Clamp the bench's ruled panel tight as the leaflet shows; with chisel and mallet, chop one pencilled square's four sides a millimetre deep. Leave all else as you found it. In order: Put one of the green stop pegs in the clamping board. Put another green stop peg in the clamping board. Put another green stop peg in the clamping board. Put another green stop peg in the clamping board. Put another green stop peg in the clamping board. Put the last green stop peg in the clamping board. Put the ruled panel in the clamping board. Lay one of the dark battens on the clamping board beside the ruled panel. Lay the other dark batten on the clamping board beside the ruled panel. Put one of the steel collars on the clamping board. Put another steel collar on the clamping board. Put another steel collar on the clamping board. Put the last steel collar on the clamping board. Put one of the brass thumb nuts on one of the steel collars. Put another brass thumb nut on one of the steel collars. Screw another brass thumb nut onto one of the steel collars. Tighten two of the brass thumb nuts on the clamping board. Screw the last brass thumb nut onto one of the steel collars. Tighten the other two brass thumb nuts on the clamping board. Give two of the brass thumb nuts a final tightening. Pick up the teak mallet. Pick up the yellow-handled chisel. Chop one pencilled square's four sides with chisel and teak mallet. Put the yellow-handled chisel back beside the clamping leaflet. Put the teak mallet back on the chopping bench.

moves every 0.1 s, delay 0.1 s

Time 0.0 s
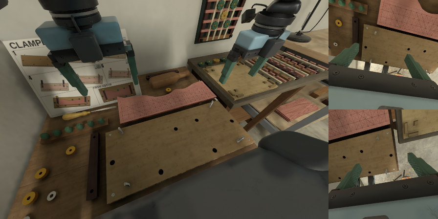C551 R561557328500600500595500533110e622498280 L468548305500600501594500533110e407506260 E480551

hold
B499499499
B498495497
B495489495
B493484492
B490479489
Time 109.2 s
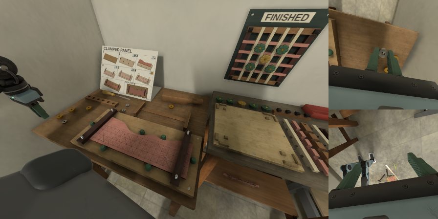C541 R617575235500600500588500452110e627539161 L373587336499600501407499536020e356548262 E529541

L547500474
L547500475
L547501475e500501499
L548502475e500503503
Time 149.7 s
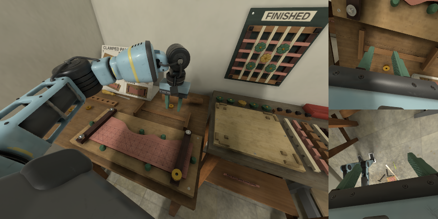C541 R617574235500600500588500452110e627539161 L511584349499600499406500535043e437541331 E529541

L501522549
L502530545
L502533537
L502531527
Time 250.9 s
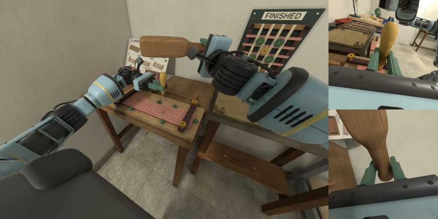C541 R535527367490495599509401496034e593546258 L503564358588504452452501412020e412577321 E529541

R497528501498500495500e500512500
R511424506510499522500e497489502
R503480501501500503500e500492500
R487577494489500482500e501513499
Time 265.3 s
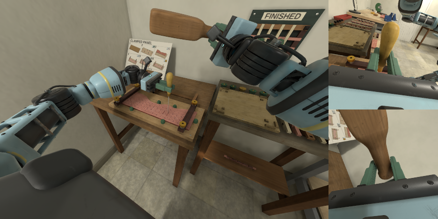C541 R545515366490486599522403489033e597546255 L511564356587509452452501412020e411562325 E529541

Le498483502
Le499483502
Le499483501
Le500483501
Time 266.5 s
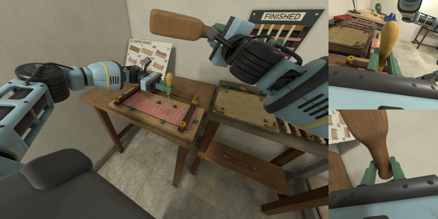C541 R545516368491486599522403489033e596546255 L511564356587508452452500412020e413543327 E529541

L499494501500489500500
L500494501500485500500
R501498499 L501495502500482500500
L500496502500482500500
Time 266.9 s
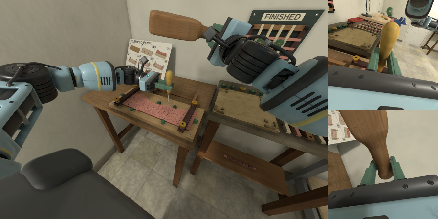C541 R544516370490486599522403489033e594546256 L511562357596508472472500404020e402542322 E529541

L499496503500482501500
L499496503500481501500
L499496502500481500500
L499497502500482500500
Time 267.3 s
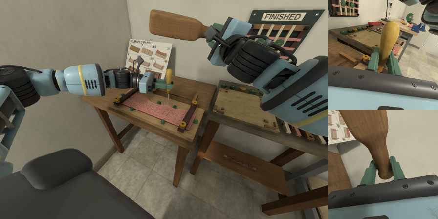C541 R544516370490486599522403489033e594546256 L511560358600509496496499400020e394542318 E529541

L499498503500482500500
L500499503500482501500
L500499502500482501500
L499500502500481501500
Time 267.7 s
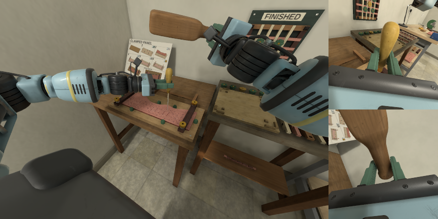C542 R544516370490486599522403489033e594546256 L510559359597509523523499403020e388544314 E529541

L498501503500481501500
L498501503500481500500
L499501503500481500500
L498501503501482500500
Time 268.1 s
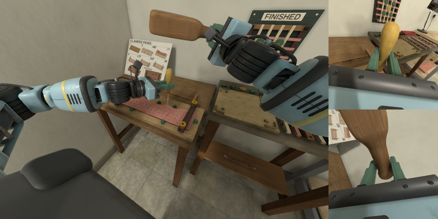C542 R544516370490486599522403489033e594546256 L510560360587510549549499413020e387553313 E529541

L498501502501482500500
L498502502500481500500
L499503502500481501500
L499503502500481501500
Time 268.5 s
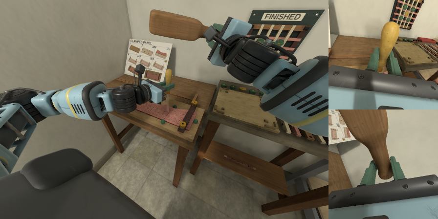C541 R544516370491486599522403489033e594546256 L509561362568510573573499432020e395559318 E529541

L498503502500482500500
L498503501500485500500
L498503501500489500500
L499505501500494500500
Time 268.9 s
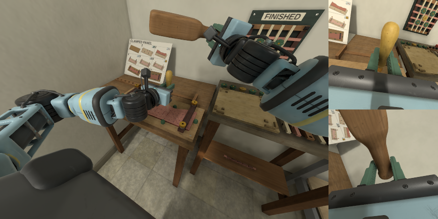C542 R544516370491486599522403489033e594546256 L508562362552510585586499448020e402562321 E529541

L500507500
L500507500
L500506500
L500505500499500501500
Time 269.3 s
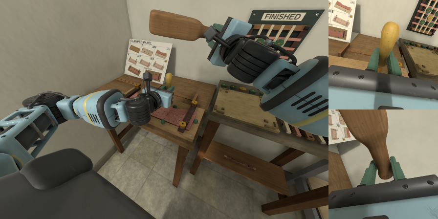C541 R544516370490486599522403489033e594546256 L508565362549510587587499451020e405564322 E529541

L500507500498500502500
L500508500
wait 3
L499501500499500501500
L499496501500500500500
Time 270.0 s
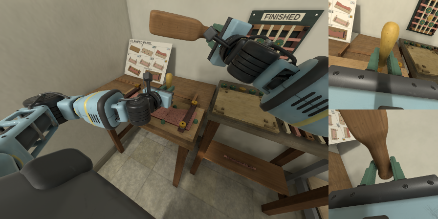C541 R544516370490486599522403489033e594546257 L508565363549510587587499451020e405564322 E529541

L500493506
L502493511
L502499508
L500505503
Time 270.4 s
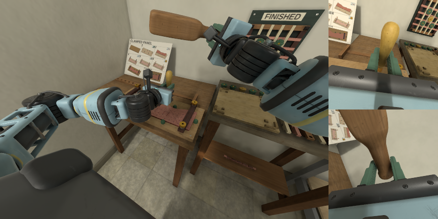C541 R544516370491486599522403489033e594546256 L509563366548510587587500451020e405564322 E529541

L500506500
L500505500
L500506499499500501500
L500507499498500501500
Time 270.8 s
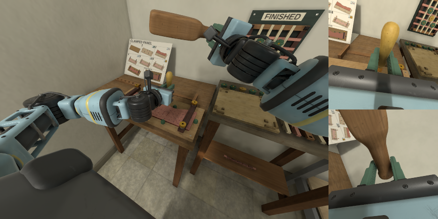C541 R544516370490486599522403489033e594546256 L509565366549510587587500451020e405565322 E529541

L500508500
hold
hold
L500503500e499496502
L500499500499500500500e499495502
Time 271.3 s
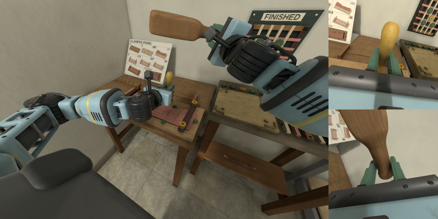C541 R544516369490486599522403489033e594546257 L509564366549510587587500451020e405564322 E529541

R500499500 L500498500
L500498500499501500500
L500501500
L500504500500500501500
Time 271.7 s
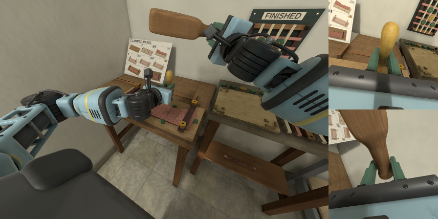C541 R544515369490486599522403489033e594545256 L509564366549511586587499450020e405563322 E529541

L500506500499500501500
L499507500498500501500
L499508500
hold
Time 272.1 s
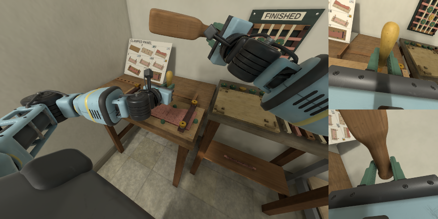C541 R544515369490486599522403489033e594545257 L509564366549511586587499450020e405563322 E529541

hold
R487573496490501482500
R479622491483501468500e506519496
R493535497496500492500e502504499
R510422505509499522500
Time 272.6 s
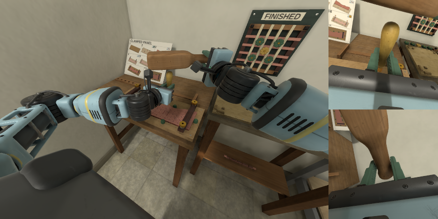C541 R540542367491500600497400500034e596551256 L509564366549511586587499451020e405563322 E529541

R502479502501500504500
R488576495489500482500e502514498
R497528500498500495500e502507499
R512424506510499521500
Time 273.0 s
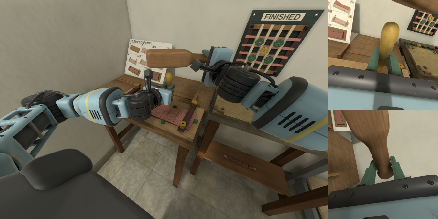C541 R540543367491501600499400500035e596551256 L508564366549511586587499451020e405563322 E529541

R503480501501500501500
R487576494489500480500
R497528501497500495500e501509499
R512424506510499521500e497486502
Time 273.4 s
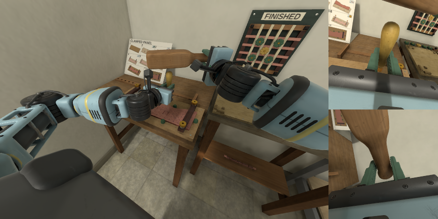C541 R540541367491501600496400501034e596550256 L509564366549511586587499450020e405563323 E529541

R503480501502500503500e501491499
R487577494489500482500e501514499
R497528501498500496500e501511499
R512424506511499521500e497489502
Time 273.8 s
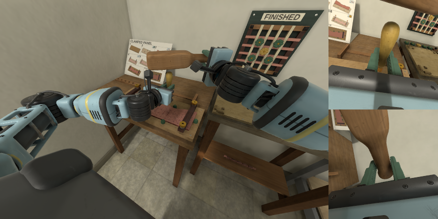C541 R540541367491502600496400501034e596550256 L509564366549511586587499450020e405563323 E529541

R503480501501500503500e501490500
R487577494488500482500e502512499
R497528501497500495500e501511499
R512423506511499521500e497488502
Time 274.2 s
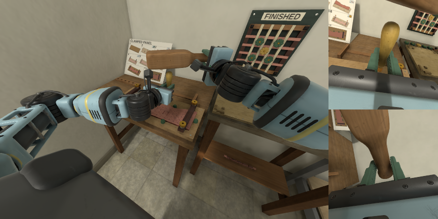C541 R540541367491502600497400502034e596549256 L509564366549511586587499450020e405563323 E529541

R503481501502500503500e501492499
R487578494489501482500e501514499
R497527501497500496500e500510500
R512424506510499521500e497489502
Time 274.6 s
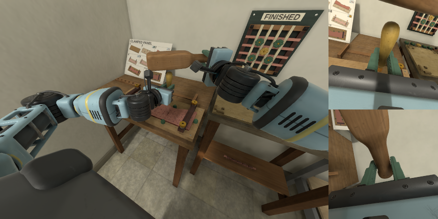C541 R539543367491501600497400501035e596551256 L509564366549512586587499450020e405563322 E529541

R504480501502500503500e501490500 L500507500
R487576494489500482500e502513498
R497527501497500496500e501511499
R513411507512499525500e495486503
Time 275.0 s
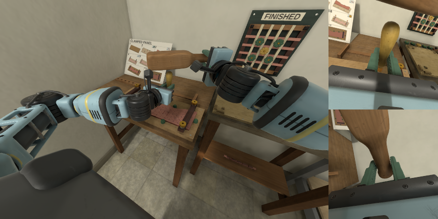C541 R540543367491501600497400501035e596551256 L509564366549512586587499450020e405563322 E529541

R515407505512499523500e495478504
R505460500
R502498501
hold
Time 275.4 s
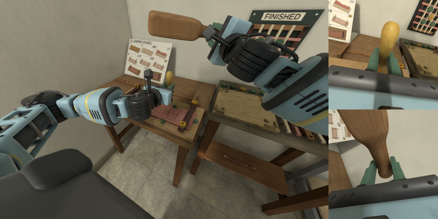C541 R544515369491487599520403489033e595545257 L509564366549511586587499450020e405563323 E529541

R500499501500500503500 L500506500
R496499503 L500501500500500500500
R493500506 L499496501
L495494504499500500500
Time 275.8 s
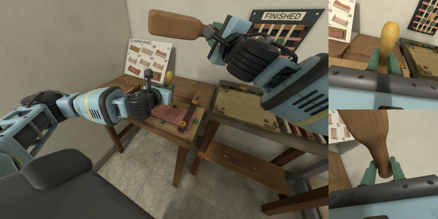C541 R543515369491486599521403488033e594545257 L509564366549512586587500450020e405563322 E529541

R498498501500500502500 L492495507498500501500
L494499505
L498504501
L500507500
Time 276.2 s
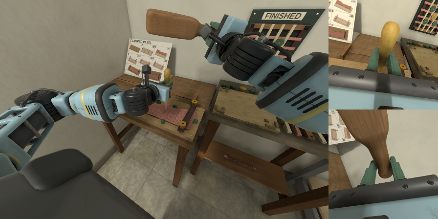C541 R542515370491486599521403489033e592545258 L506563368549514586587499450020e402562321 E529541

L500506500
R500500500500500502500 L500505500499500500500
L500507499498500501500
R500500500 L500508499
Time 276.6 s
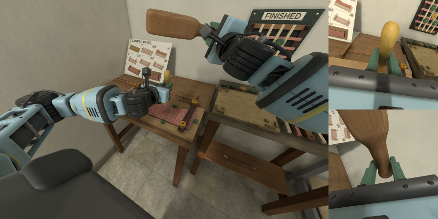C541 R542515370491486599521403489033e592545258 L506564368549514586587499450020e402562321 E529541

hold
hold
L500508500
R498511501498500499500
R487573499490500483500
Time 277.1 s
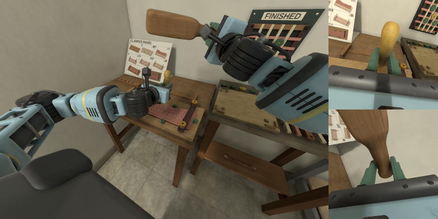C541 R542515370491487599521403489033e592545258 L507564368549514586587500450020e402562321 E529541

R480617498484500471500e502519499
R495529503497500495500
R511421506510499522500
R503480501501500503500e500491500
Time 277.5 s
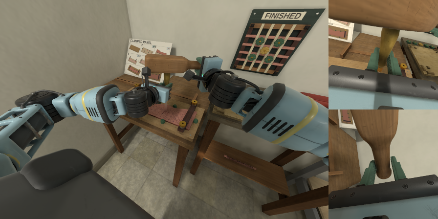C541 R537539370490499599502400499034e593550257 L506564368549514586587500450020e402562321 E529541

R488575494489500479500e502507499
R497527501497500495500e501507499
R512424506510499522500e497487502
R503479501501500503500
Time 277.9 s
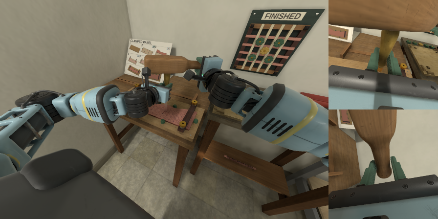C541 R537539370490498599502400499034e593551258 L506564368549514586587500450020e402562321 E529541

R488577494488501481500
R497527501497500495500e501510499
R512423506511499521500e497487502
R503480501502500503500e501492499
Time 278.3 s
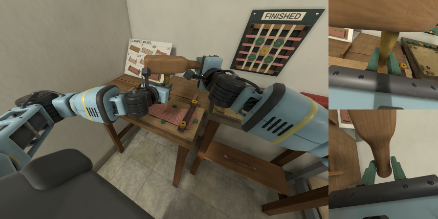C541 R537539370490499600502400499034e593550258 L506564368549514586587500450020e402562321 E529541

R487577494489500482500e502514498
R497527501497500495500e501510499
R512424506510499521500e497487502
R503480501502500503500e501490500
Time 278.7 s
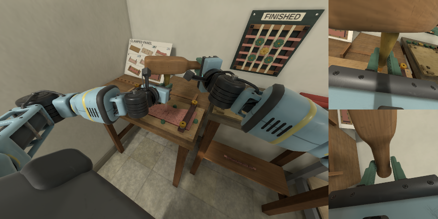C541 R537539370490499599501400499034e593551258 L506565368549514586587500450020e402562321 E529541

R487576494489500482500e502512499
R498527501497500496500e501511499
R512424506510499521500e496487503
R503480501502500503500e500492500
